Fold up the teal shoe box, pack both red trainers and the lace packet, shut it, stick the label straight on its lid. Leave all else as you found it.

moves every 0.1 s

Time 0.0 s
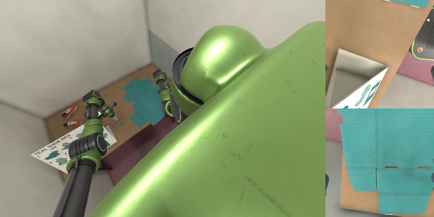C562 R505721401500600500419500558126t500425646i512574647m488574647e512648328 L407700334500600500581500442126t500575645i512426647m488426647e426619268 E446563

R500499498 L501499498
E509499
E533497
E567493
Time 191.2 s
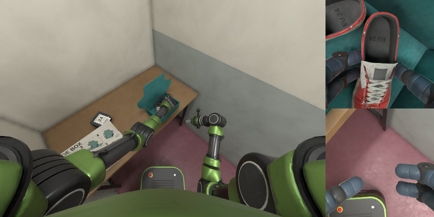C556 R556689345502591542600498500035t500473629i512525631m488525631e552659240 L505716404481595527529479594031t500521645i512474646m488471646e472637301 E500557

L499502498
hold
hold
hold
Lt500483494i500519493m500515495
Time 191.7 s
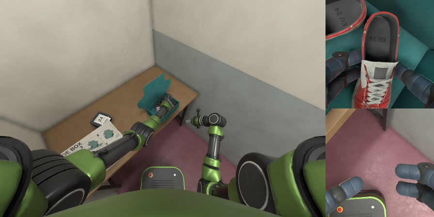C556 R556689345502591542600498500035t500473629i512525631m488525631e552659240 L505717404482595526529479594032t500521645i512474646m488471646e472637301 E500557

Lt500494498i500507498m500505499
Lt500501500i500499500m500499500
Lt500502500i500498500m500498500
Lt500503500i500497500m500496500
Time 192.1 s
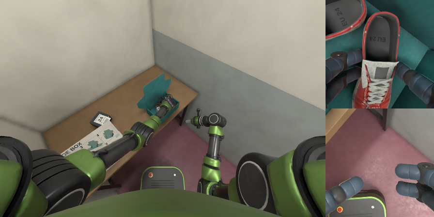C556 R556689345502591542600498500035t500473629i512525631m488525631e552659240 L505717404481595526529479594035t500524645i512472646m488471646e472637301 E500557

Lt500503500i500496500m500494501
Lt500513500i500492500m500488501
Lt500513500i500494500m500492501
Lt500509500m500497500
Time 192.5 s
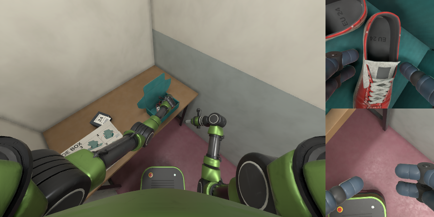C556 R556689345502591542600498500035t500473629i512525631m488525631e552659240 L505717404481595527529479594055t500536645i512465646m488461647e472637301 E500557

Lm500503500
Lm500503500
hold
L499497499
L499486499
L499471499
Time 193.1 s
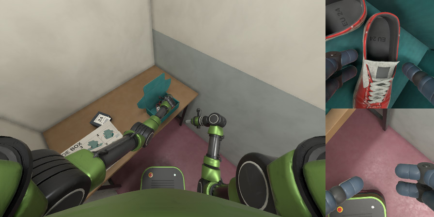C556 R556689345502591542600498500035t500473629i512525631m488525631e552659240 L505716404481595527529479594055t500537645i512465646m488464647e472637301 E500557

L499453499
L499440499
L499432499
L500431499
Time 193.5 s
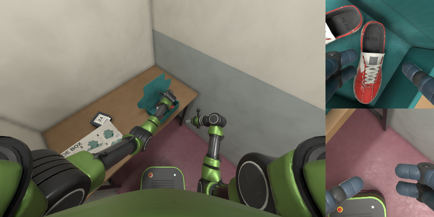C556 R556689345502591542600498500035t500473629i512525631m488525631e552659240 L505700404482595527529479593055t500537645i512465646m488464647e470641297 E500557

L500448498
L500469498
hold
hold
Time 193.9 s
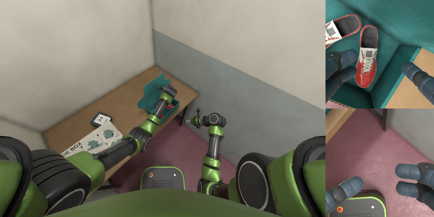C556 R556689345502591542600498500035t500473629i512525631m488525631e552659240 L505688404481595527529479594055t500537645i512465646m488464647e469641296 E500557

L499498500
hold
hold
L499499499
hold
L498499499
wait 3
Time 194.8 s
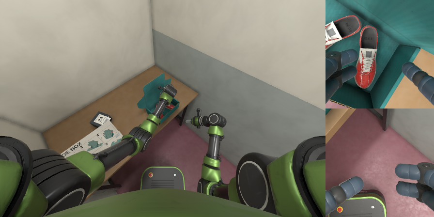C556 R556689345502591542600498500035t500473629i512525631m488525631e552659240 L505687404481595527529479594055t500537645i512465646m488464647e469641296 E500557

L511487499
L523475499500499500500
L533465499
L535464498
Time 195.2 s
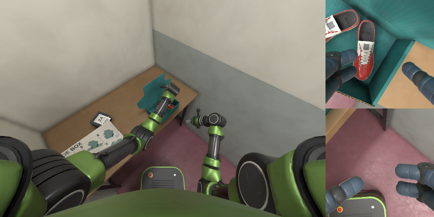C556 R556689345502591542600498500035t500473629i512525631m488525631e552659240 L509683404481595527528479594055t500537645i512465646m488464647e473639298 E500557

L533465499500500500500
L531468499500501500500
L528470499
L525473499
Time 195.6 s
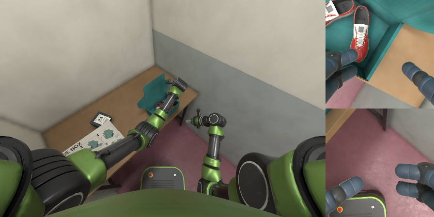C556 R556689345502591542600498500035t500473629i512525631m488525631e552659240 L520672404481595527529479594055t500537645i512465646m488464647e478634301 E500557

L517480499
hold
L503495499
hold
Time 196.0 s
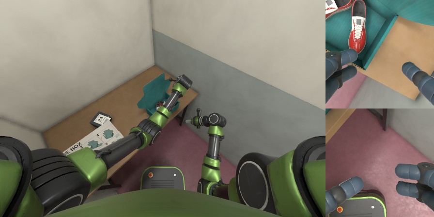C556 R556689345502591542600498500035t500473629i512525631m488525631e551659240 L525667404481595527529479594055t500537645i512465646m488464647e481631302 E500557

hold
hold
R499495499e500496501 L499495498e500495501
R499488499e500489501 L499488498e500488501
R499479499e500480501 L499479498e500479501
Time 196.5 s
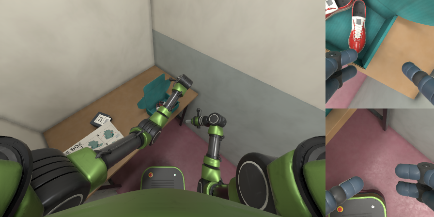C556 R556689345502591542600498500035t500473629i512525631m488525631e552659240 L525667404481595527529479594055t500537645i512465646m488464647e481632302 E500557

R499470499e501474502 L499470499e501473501
R499465499e501472503 L499464499e501469502
R499465499e501471503 L499465499e501469502
R499467499e501471502 L499467499e501469501
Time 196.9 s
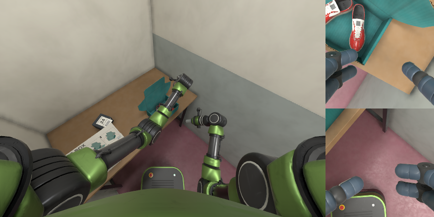C556 R556688345502591542600498500035t500473629i512525631m488525631e552660240 L525666404481595527529479593055t500537645i512465646m488464647e481632303 E500557

R499470499e500471501 L499470499e500470501
R499470499e500471501 L498470499e500470501
R499470499e500471501 L498470499e500470501
R499470499e500471501 L498470499e500470501
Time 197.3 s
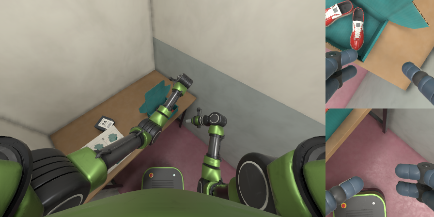C556 R556688345502591542600498500035t500473629i512525631m488525631e552660240 L525666404481595527529479593055t500537645i512465646m488464647e481632303 E500557

R499473499e500471501 L499472498e500470501
R499478499e500472499 L499478498e500472500
L499486498
hold
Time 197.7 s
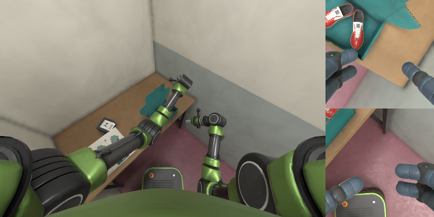C556 R556689345502591542600498500035t500473629i512525631m488525631e552659240 L525667404481595527529479594055t500537645i512465646m488464647e481632302 E500557

hold
R499498499
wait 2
B502500500
B509501498
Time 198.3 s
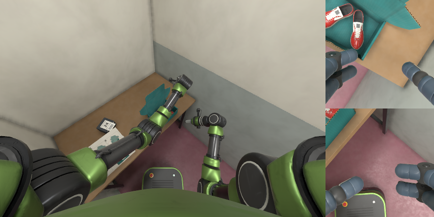C556 R556689345502591542600498500035t500473629i512525631m488525631e552659240 L525667404481595527529479593055t500537645i512465646m488464647e481632302 E500557

B519503496
B530504493
B539505491
B547506490
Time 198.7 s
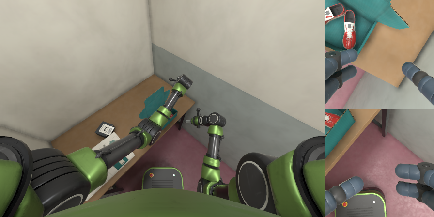C556 R556689346502591542600498500035t500473629i512525631m488525631e552659242 L525667405481594527529479593055t500537645i512465646m488464647e481631305 E500557

B551507489
B554506489
B554506488
B552506489
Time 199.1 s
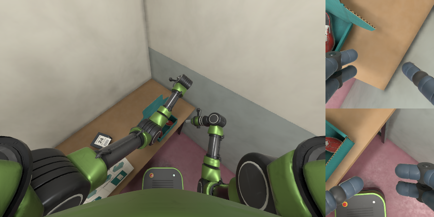C557 R556689345502591542600498500035t500473629i512525631m488525631e552659240 L525667404481595526529479594055t500537645i512465646m488464647e482631302 E500557

B547506489
L499498498 B542505491
B534504492
B525503495
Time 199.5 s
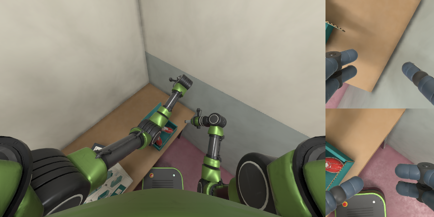C557 R556690344502591542600498500035t500473629i512525631m488525631e552659238 L525667403481595526529480594055t500537645i512465646m488464647e481632301 E500557

B514502497
hold
hold
hold
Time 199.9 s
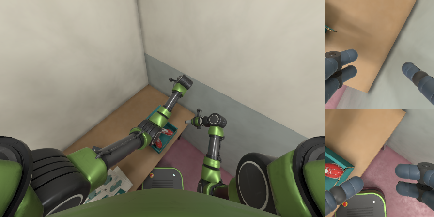C557 R556689344502591542600498500035t500473629i512525631m488525631e551659238 L525667403481595527529479594055t500537645i512465646m488464647e481632301 E500557

hold
hold
hold
hold
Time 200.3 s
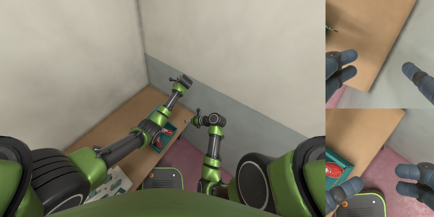C556 R556689345502591542600498500035t500473629i512525631m488525631e552659240 L525667404481595527529479594055t500537645i512465646m488464647e481631303 E500557

hold
hold
L485496476500493499500t500504500i500496500m500497500
R499499499 L470495456499486498500t500511500i500488500m500489500
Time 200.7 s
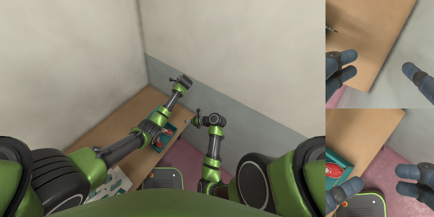C556 R556689345502591542600498500035t500473629i512525631m488525631e551659240 L524667403481595526528479594056t500538645i512464646m488463647e481632302 E500557

L457495438498480497500
L451494430498477497500
L448495428497476497500
L447496428497475497500
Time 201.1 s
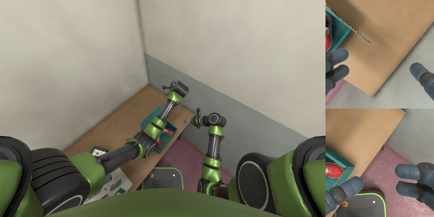C556 R556689345502591542600498500035t500473629i512525631m488525631e552659240 L511665384480596521506480598077t500547645i512453646m488453647e473644289 E500557

L445499429497474497500
L443501431497473497500
L441503433498472497500
L439505436498471498500
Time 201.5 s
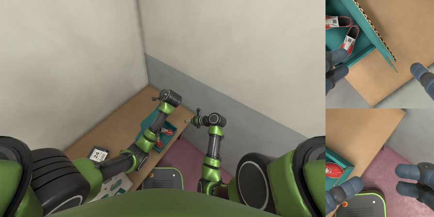C556 R556689345502591542600498500035t500473629i512525631m488525631e552659240 L494666363479597513479483596077t500548645i512453646m488453647e464652276 E500557

L437508438498471498500
L435511440497470498500
L433514443497469497500
L431516445498468497500
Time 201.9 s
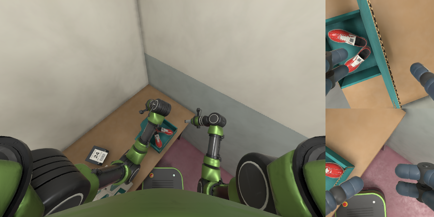C556 R556689345502591542600498500035t500473629i512525631m488525631e552659241 L475669345480598505450485585077t500548645i512453646m488453647e453657263 E500557

L430518448498467497500
L429521450498467497500
L428523453499466497500
L428526454499464498500
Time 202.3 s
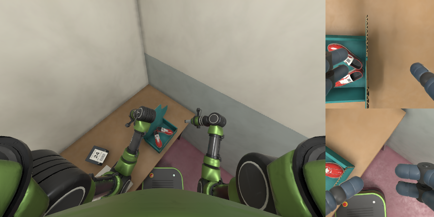C556 R556689345502591542600498500035t500473629i512525631m488525631e552659241 L453675330484599497423489563077t500548645i512453646m488453647e444659249 E500557

L427527456499463498500
L427529457499462498500
L427530459500461498500
L428532459501461498500
